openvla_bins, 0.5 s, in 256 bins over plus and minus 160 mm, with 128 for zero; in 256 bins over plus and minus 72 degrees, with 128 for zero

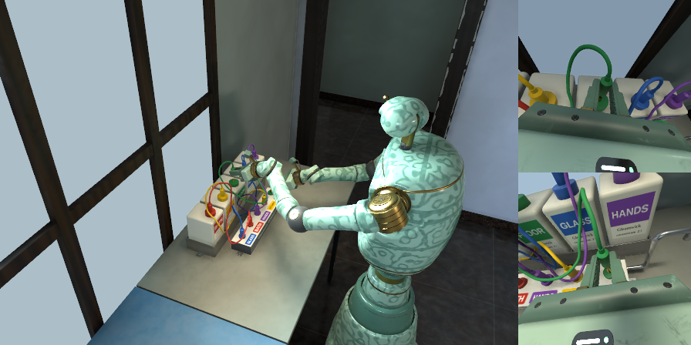R 63 48 2053, -85 17 49, 33 -55 77, 19. L -105 -5 1889, -74 5 67, 57 -48 66, 19. Base. Camera 1346, 1 -81 -58

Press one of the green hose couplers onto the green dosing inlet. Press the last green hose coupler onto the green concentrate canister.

128 141 137 127 130 126 0 129 141 136 126 128 127 2 128 128 128
